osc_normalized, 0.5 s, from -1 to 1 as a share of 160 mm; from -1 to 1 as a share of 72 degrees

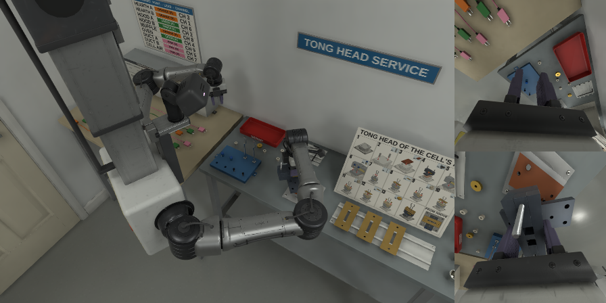R 557 -82 152, 0 0 -100, -39 -92 0, 44. L 462 388 235, 0 0 -100, 94 -33 0, 28. Base. Camera -13 -735 1215, 27 62 -74, 87 -48 -8

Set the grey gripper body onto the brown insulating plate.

[0.186, -0.218, -0.114, 0.004, 0.001, -0.475, 0.28, 0.000, 0.000, 0.000, 0.000, 0.000, 0.000, 0.41, 0.000, 0.000, 0.000]
